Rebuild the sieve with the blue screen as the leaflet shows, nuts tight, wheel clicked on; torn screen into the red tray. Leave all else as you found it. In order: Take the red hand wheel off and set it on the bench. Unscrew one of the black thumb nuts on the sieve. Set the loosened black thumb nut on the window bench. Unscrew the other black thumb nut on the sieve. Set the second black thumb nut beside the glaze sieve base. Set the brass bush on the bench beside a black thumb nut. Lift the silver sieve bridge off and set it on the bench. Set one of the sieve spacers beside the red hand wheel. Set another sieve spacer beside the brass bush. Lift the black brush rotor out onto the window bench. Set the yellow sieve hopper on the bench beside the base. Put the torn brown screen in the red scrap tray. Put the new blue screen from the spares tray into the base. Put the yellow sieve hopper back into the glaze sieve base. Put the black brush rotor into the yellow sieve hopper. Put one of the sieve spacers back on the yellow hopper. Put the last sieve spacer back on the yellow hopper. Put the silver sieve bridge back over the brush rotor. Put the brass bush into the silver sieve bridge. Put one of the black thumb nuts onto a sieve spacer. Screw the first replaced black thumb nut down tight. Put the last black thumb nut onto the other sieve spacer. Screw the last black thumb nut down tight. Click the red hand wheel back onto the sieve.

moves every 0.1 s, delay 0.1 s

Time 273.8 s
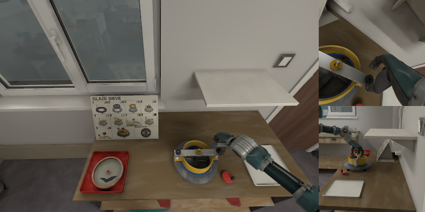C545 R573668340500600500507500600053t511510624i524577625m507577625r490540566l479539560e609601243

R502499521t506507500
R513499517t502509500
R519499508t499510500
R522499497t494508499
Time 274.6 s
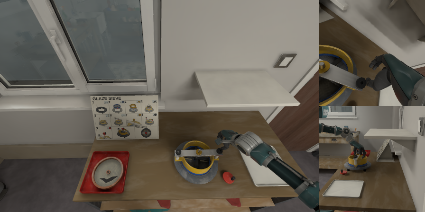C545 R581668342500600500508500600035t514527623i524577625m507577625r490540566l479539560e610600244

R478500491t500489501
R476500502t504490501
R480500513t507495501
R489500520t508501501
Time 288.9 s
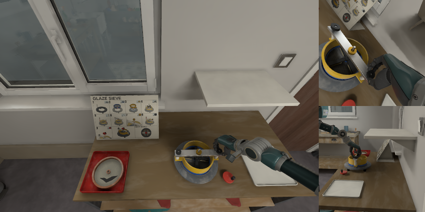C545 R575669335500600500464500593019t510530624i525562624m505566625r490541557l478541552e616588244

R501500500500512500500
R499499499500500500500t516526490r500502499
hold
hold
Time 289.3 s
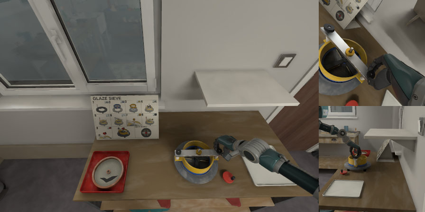C545 R575669335499600500468500595020t512530624i524562625m505567625r490543556l478542551e616589243

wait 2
Rt513525491
Rt507512497i499495499m500493498
Rt500499500i500501500m500500501
R499498499m500501500
Rt501499500i500502500m500502500
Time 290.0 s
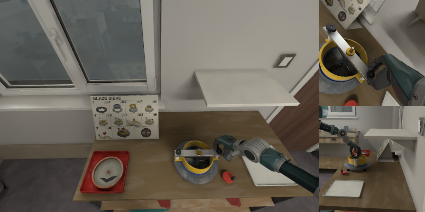C545 R575669335499600500467500594023t511528624i524563625m505568626r490543556l478542551e616589243

R500498499t501499500i500502500m500502499
R499496499t501497500i500503500m500503500
R499485499500498500500t502491500i499510500m500508500r500500503l500499501
R497474499500496500500t502491500i499513499m501508500r500499504l501498505
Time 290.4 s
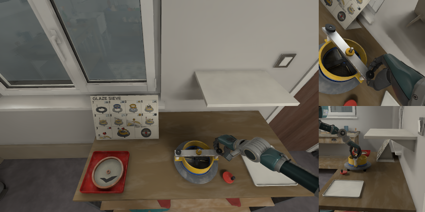C545 R575667334499600500467500594032t513524624i524568626m505572626r490543556l478542551e616587243

R491470499500490500500i499508500m501504500r500496505l500499504
R482474498500484500500t501497500i500503500r500498505l501498504
R472483498500480500500t501499500r500500504l501499504
R463491499500479500500i500499500r500501504l501499504
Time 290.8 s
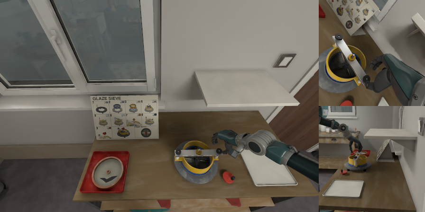C545 R571657335500600500453500588044t514517624i524577625m506576626r490540562l478539556e618581244

R457497499500480500500r500500502l500500502
R455498499500480500500r500500502l500500501
R455499498500480500500r500499501l500500501
R455499498500480500500
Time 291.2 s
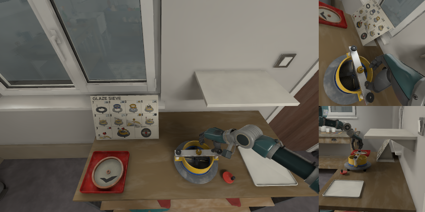C545 R554656334500600500430500571044t515517624i524576625m506576626r490541565l479539559e615588249

R455499498500480500500
R455499499500480500500
R456499499500480500500
R457500499500480500500
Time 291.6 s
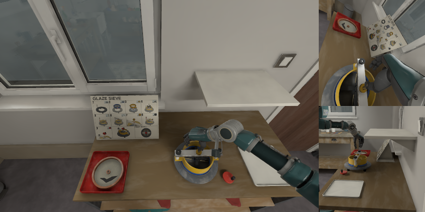C545 R537656334500600500413500549044t515517624i524576625m506576626r490540566l478539560e608598258

R463506499500480500500
R470512499500481500500
R482517498500484500500
R491516499500489500500
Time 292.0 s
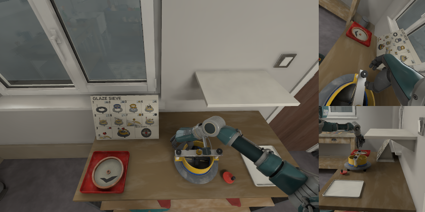C545 R523659334500600500403500523044t515517624i524576625m506576626r490540566l478539560e599605267

R497511499500494500500
R499505499500497500500
hold
hold
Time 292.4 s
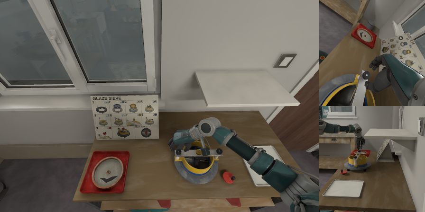C545 R522663334500600500401500515044t515517624i524576625m506576626r490540566l478539560e596607269

hold
R499509498t500505500i500495500m500494499
R498516498
R498515497i500495500m500494500
R498507498t500504500i500495500m500496500
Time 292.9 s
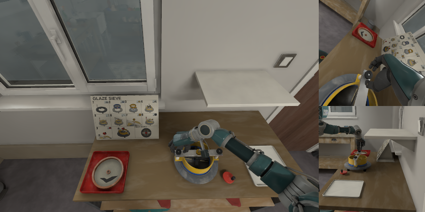C545 R522668334500600500401500515035t515521624i524571625m506570625r490540566l478539560e595609269

Rt500504500i500495500m500496500
R499501499i500495500m500495500
R500501499t500504500i500495500m500495500
Rt500504500i500495500m500495500
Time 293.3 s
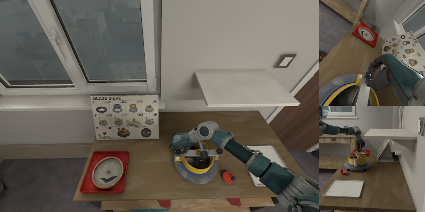C545 R522669333500600500401500515027t515525624i524566625m506566625r490540566l478539560e595609268

R500501499t500501500i500499500m500499500
Rt501510498i499495499m500495498r500500499l500500499
Rt502520494i499491497m500490496r500500497l501500497
Rt503526491i498487495m500487494
R499500499r500500497l501501497
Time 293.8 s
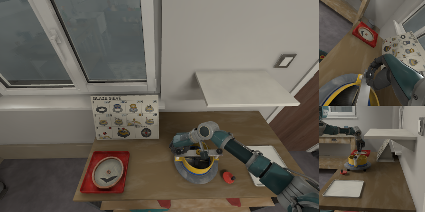C545 R522669334500600500401500515022t515528624i524564625m506565625r490540563l479539557e595609268

R499500499500507500500t503525491i498486495m499485494r500500497l501501497
R499500499500518500500i498486496
R499500499501528500500t504526491r500500497l500500498
R499500499501531500500i497487496r500501497l500500498
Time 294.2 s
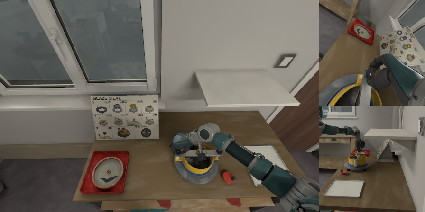C545 R522669333500600500405500530021t513528624i525563625m506565625r490540561l479540555e596610267

R499500500501532500500
R500500501500532499500t507526491i497490496r500501498l500501498
R500500502500533499500
R501500502501533499500t511526491i498492497m499483493r500501498
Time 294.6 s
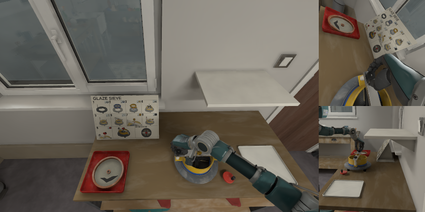C545 R521669333500600500426500567020t509528623i524560624m507566626r490541558l479540552e597613260

R502500502501529499500
R502500502501521499500t514526491m499482492r499501499l500501499
R499500499500492500500
hold
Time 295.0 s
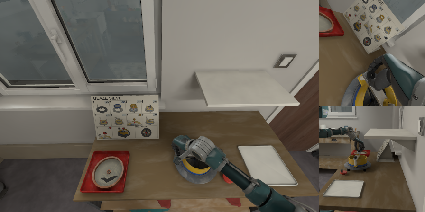C545 R522669334500600500446500584020t509528623i524560624m507566626r490542556l478541551e593618255

Rt516526491r500501499
hold
hold
R499500499500508500500
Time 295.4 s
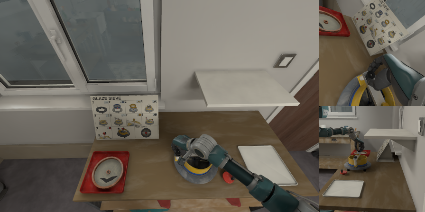C545 R521669333500600500439500580020t512528624i524561625m507566625r490543556l478542551e594616256

R499500499500514499500
R499500499500512499500
hold
Rt503523492m498481492
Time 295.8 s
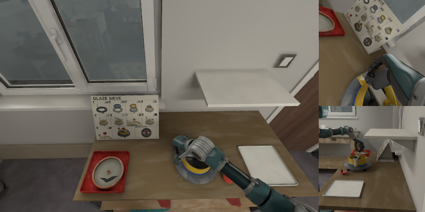C545 R521669333500600500450500587009t526537622i523558624m507565625r490543556l478542551e592620254

Rt495513495i498493497m498481491
Rt493512496i499493498
Rt497506498i500497499m501490496
R503499500t501500500i501500500m501500500
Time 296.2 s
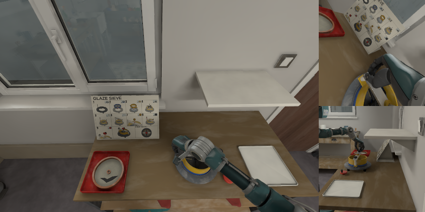C545 R521669333500600500450500587008t525537622i523557624m504565625r490543556l478542551e592620253

Rt501500500i500502500m502501500
R502498499t500499500i500502500m501501500
Rt499498500i499502500m500501500
R502499500t499497500i499502500m500501500
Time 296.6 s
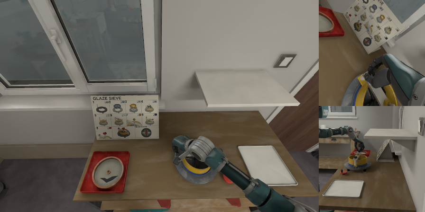C545 R521669333500600500450500587013t527537622i524561624m506568626r490543556l478542551e592620254

R501500500500503500500t495487501i500510500m500507499r500500503l500499503
R501501501500507500500t492486502i500513501m500508499r500499503
R500501500500509500500t491488502i499514501m500505500r500498507l501498506
Ri500506501m500501500r500499504
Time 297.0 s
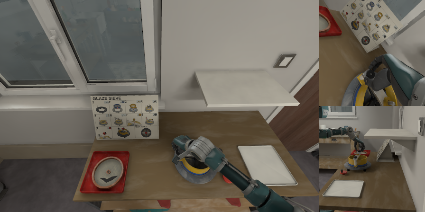C545 R522669334500600500456500590034t521524623i524572625m506575625r490542558l478541553e591620253

Rt496497500i500500501m500498500r500500504l500500503
Rt498499500i501497500r500500502l500500502
Ri500498500r500500502l500500502
Rr500500502
Rt499500500r500500502
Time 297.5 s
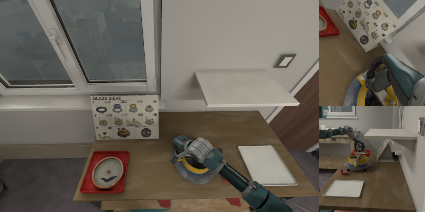C545 R522669333500600500459500591039t516520624i524574626m506574625r490541564l478540559e590622252

Rt499502500i500496500m500498500r500499502
R500498500t499504500i500494500m500495500
R500497501i500494500
Rt500504500i500494500m500495500
Rt500503500i500494500m500495500
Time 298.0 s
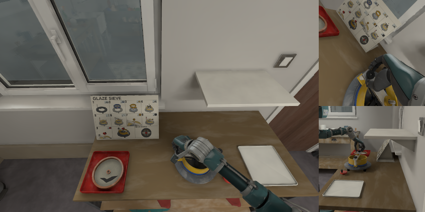C545 R522669334500600500459500591030t515524624i524568626m506569625r490540566l478540559e590621253

Rt500503500i500494500m500495500
R500499499t500504500i500494500m500495500
Ri500496499m500498499
R500500498500501499500t501515496i499492497m500494497r500500498l501500499
